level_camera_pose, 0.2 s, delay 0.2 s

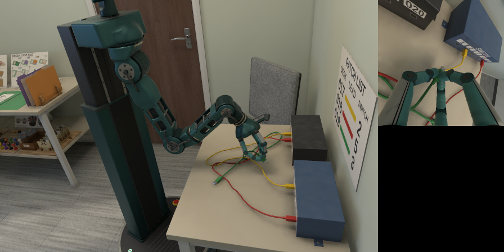R 184 666 846, 38 78 -49, -44 -31 -84, 4, tips 0 -14 151, 2 1 145, -12 7 151. Base. Camera 744, -7 50 86, 99 14 0
R546667461538578451456469416004t500500500i500500500m500500500 B500500500

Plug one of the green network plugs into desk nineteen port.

R554668471554579470493469405003t500519489i489494491m523487484
